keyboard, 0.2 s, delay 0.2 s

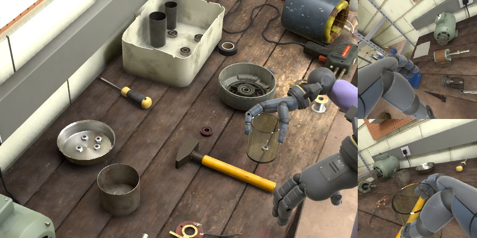R 242 997 1061, -29 53 -79, -94 -2 34, 68, tips 15 0 106, 26 83 107, 7 83 107. L 231 736 612, 0 100 0, 94 0 33, 83, tips 17 11 104, 26 -92 107, 7 -92 107. Camera 1110, 2 67 74, 100 -3 0

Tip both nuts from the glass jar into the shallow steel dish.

R> a47 r8 w1 i6 j1 x15
